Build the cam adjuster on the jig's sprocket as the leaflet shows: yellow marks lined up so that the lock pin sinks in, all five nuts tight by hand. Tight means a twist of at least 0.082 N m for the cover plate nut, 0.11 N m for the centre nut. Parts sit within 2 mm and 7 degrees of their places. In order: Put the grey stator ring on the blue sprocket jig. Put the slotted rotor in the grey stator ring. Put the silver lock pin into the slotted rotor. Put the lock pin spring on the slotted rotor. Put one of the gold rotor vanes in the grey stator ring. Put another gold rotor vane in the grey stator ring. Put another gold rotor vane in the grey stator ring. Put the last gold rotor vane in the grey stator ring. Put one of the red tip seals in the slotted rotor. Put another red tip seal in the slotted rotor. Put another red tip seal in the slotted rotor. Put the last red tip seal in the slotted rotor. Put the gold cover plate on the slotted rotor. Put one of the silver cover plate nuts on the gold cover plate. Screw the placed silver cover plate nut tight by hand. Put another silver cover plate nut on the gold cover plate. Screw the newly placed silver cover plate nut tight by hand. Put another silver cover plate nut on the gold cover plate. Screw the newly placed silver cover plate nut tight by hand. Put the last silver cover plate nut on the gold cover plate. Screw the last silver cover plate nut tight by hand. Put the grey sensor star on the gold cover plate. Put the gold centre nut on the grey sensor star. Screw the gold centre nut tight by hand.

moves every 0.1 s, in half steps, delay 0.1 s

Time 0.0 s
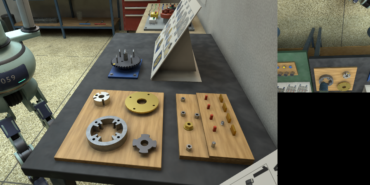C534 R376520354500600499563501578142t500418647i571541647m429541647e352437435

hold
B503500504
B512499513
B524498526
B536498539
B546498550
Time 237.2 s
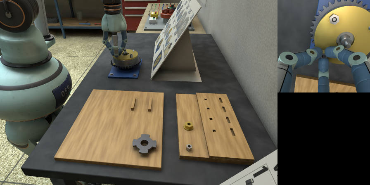C534 R478573434500600500581500442007t500489646i510505646m490506646e431439421

R502502500500620498500
R500500500500618500500
R500502500500622500500
R500502500498618500500
R500500500498620500500t500508496i490495495m509494495
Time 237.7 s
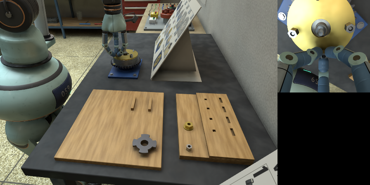C534 R478573434500600501494501400007t500489646i510505646m489506646e431439421

R500500500498620500500t500503499i496498498m503498498
R500500498498604500500t500499500i501500500m499500500
R500498498500522500500t500497500i502501500m497501500
R498496499500434500500t500495500i504502500m496502500
R498498500500390500500
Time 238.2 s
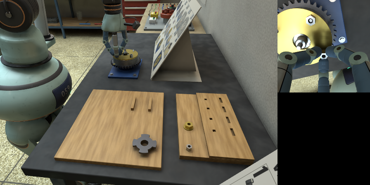C534 R478573434500600500422500437010t500487647i511506647m488507646e431439420

R500500500502380500500m499501500
R500500500502382500500i502501500
R500498500502382500500t500499500i501501500
R500500500500384500500
R500500500500384500500m500500501
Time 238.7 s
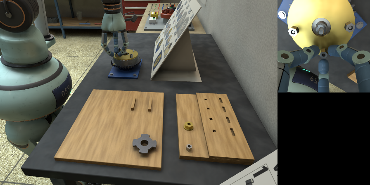C534 R478572434500600500517500402018t500483647i515508647m485508646e430438420

R500500500500382502500
R500500500502380501500
R500500500502382501500
R500500500502382500500
R500500500500382500500
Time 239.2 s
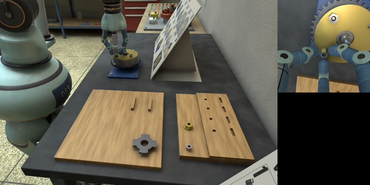C534 R478572434500600500595500470018t500483647i515508647m485508647e430438420

R500500500500380500500
R500500500502384500500
R500500500502382500500
R500500500500382500500
R500500500500384500500
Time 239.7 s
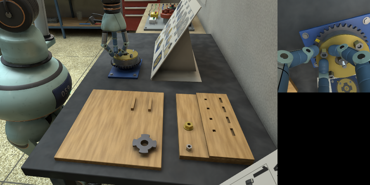C534 R478572434500600500570500571018t500483647i515508647m485508647e430438420

R500500500500382502500
R500500500500382502500
R500500500502382500500
R500500500502382500500
R500502500500382500500
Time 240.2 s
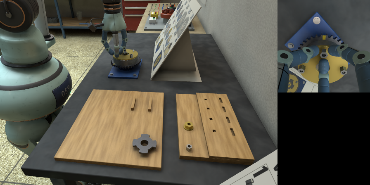C534 R478572434500600500459500591018t500483647i515508647m485508647e430438420

R502504501500386500500t500505500i495498500m505497500
R502504501500416500500
R500502500500448500500t500505500i495497500m506497500
R500500500500476500500t500505500i499499499m506497499
Rt500503500m501499499
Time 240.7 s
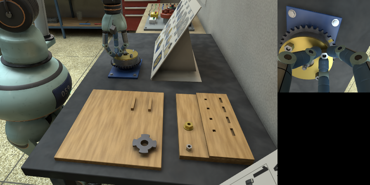C534 R478573434500600500408500539010t500487647i512507647m489506648e431439421

Rt500504498i493496497m507496496
Rt500507496i488493494m511494493
R500500500500508500500t500507496m512493493
R500500500500550500500t500507496
R500500500500594500500i489494494
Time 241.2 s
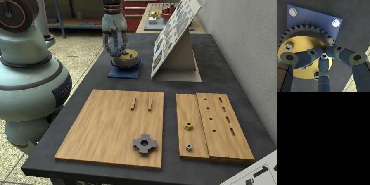C534 R478573434500600500410500543007t500489647i511506647m490506647e431439421

R500498500500616500500t500508496i488494494m512493493
R500498500498622500500t500509495i486493492m513493492
R500500500498622500500t500510494i485492491m515492491
R500500500498618499500
R500498500500620498500i485493492
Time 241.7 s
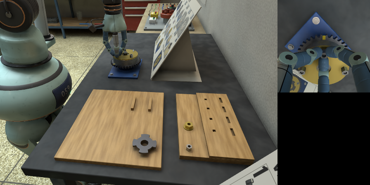C534 R478573434500600500506500600007t500489646i511506647m490505647e431439421

R500498500500620500500
R500498500500620500500
R500498502498620500500
R500498502498620500500
R500500500498620500500
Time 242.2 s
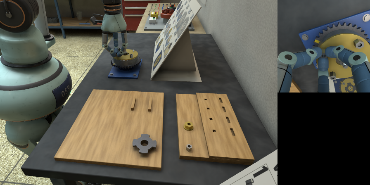C534 R478573434500600500588500548007t500488646i510505647m490505647e431439421

R500498500500622498500
R500498500500620498500
R500500500500618500500
R500498502498620500500
R500498502498622500500
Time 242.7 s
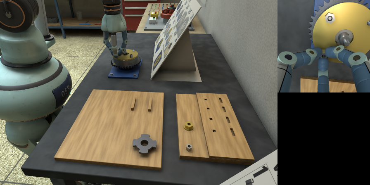C534 R478573434500600500582500443007t500488646i510506647m490505647e431439421

R502498501500622500500
R502498500500622500500
R502498500498622499500
R500498502498622499500
R500498500500620500500t500508496i490495494m512494493
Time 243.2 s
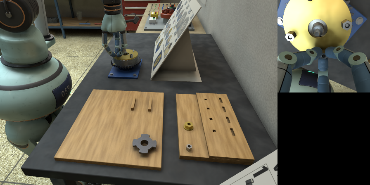C534 R478573434500600500483500401007t500489646i510506647m490505647e431439421

R502498500500622500500t500502499i496498498m504498498
R500498500498606500500t500499500i501500500m499500500
R500496500500522500500t500497500i503501500m498501500
R500494498500434500500t500495500i504502500m496502500
R500496498500392500500
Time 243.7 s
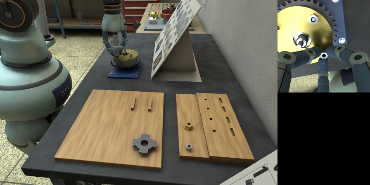C534 R478573434500600501428500431012t500486646i512507647m487506648e431439420

R498500500500382500500t500498500m497502500
R500500500502382500500m498502499
R500500500502382501500m499501499
R500500500502382501500t500499500
R500500500502382500500
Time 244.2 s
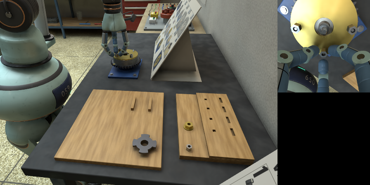C534 R478572434499600500527500404018t500483646i515508647m484508647e430438420

R500500500502380500500
R500500500500382500500m501500500
R500500500500382500500
R500500500502382500500
R500500500502382501500
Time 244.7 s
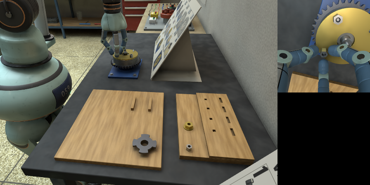C534 R478572434500600500598500480019t500482646i515508647m485508647e430438420

R500500500500382500500
R500500500500382500500
R500500500500382500500
R500500500502382501500
R500500500502382501500
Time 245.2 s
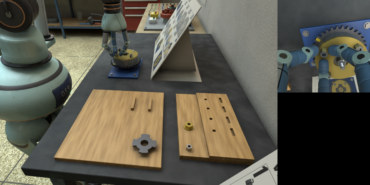C534 R478572434500600500563500578018t500482646i515508647m485508646e430438420

R500500500500380500500
R500500500500382500500
R500502500502382500500
R500502500502384500500
R500502500500384500500
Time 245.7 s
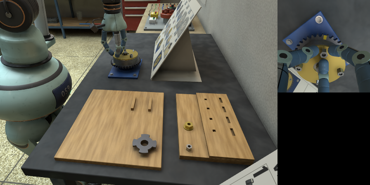C534 R478572434500600500459500591018t500482646i515508647m485508646e430438420

R500504502500388500500t500504500i495497499m504498500
R500504502500416500500
R500502500500448500500t500504501i495497500m504498500
R500500500502474500500t500504500i499500500m504497500
Rt500505500i501500500m504497500
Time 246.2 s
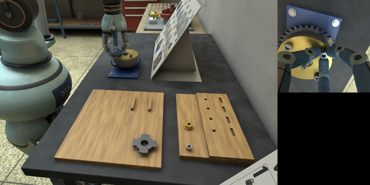C534 R478573434500600500407500537010t500486647i511506647m489507647e431439421

R502500500500500500500t500501500i497499499m501499500
Rt500504497i492495496m506497496
Rt500507495i487493493m510495493
R500500500500508500500t500507496
R500498500500550500500
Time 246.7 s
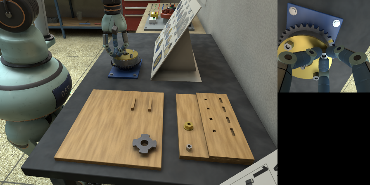C534 R478573434500600500407500537007t500488646i510506647m490506646e431439421

R500498500498596500500i489494494
R500498500498616500500t500507497m510494495
R500498500500618498500t500508497i487493493m511494494
R500498500500622498500t500509496i486492492m513493493
R500500500498622500500t500510495i485492491m513493492
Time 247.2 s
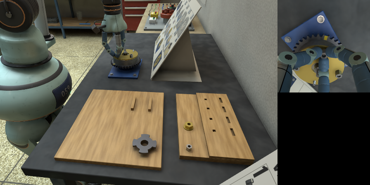C534 R478573434501600500473500596007t500488646i510506647m490506646e431439421

R502500500498620500500
R500498500500624500500
R500498500500622500500
R500500500500620500500
R500498502498620500500
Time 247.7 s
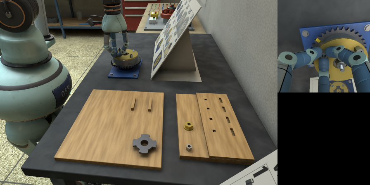C534 R478573434500600500575500566007t500488646i510505647m491506646e431439421

R500498500498620500500
R500500500498620500500
R500498500500622498500
R500498500500620498500
R500498502500620500500
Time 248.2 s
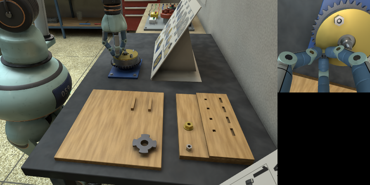C534 R478573434500600500593500462007t500488646i510505646m490505646e431439421

R502498501498622500500
R502498500498622500500
R500498500498622499500
R500498500498622499500
R500498500500622500500
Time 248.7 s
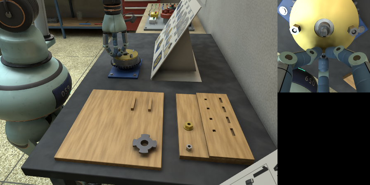C534 R478573434500600500506500400007t500489646i510506646m490506646e431439421

R502498500500622500500t500507496i490494494m511495494
R500498500498622500500t500502499i496498498m504498498
R500496500498606499500t500499500i501501500m499500500
R500496500500524498500t500497500i502502500m497501500
R500494498500436500500t500495500i504502500m496502500
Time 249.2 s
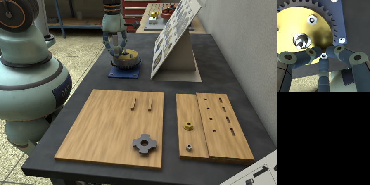C534 R478573434500600500423500436011t500487646i511507647m488507647e430439421

R498496499500392502500t500496500
R498500500500382502500t500498500i503501500
R500502500502382500500t500499500
R500500500502382500500
R500500500502380501500
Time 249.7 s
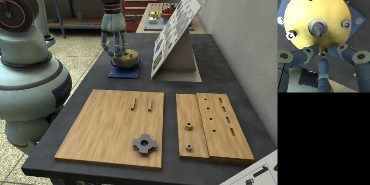C534 R478572434500600500506500400018t500483646i515508647m485508647e430438420

R500500500500382502500
R500500500500382500500
R500500500502384500500
R500500500502384500500
R500500500502380500500
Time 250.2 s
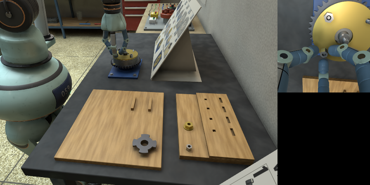C534 R478572434500600500592500460018t500483646i515508647m485508647e430438420

R500500500500384502500
R500500500500382502500
R500500500500380500500
R500500500502384500500
R500500500502384500500
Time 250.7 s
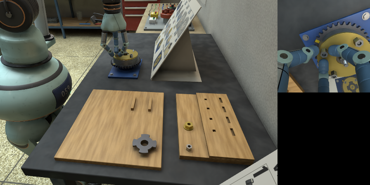C534 R478572434500600500570500571018t500483646i515508647m485508647e430438420

R500500500500384500500
R500500500500384500500
R500500500500382502500
R500500500500382500500
R500502500502380500500
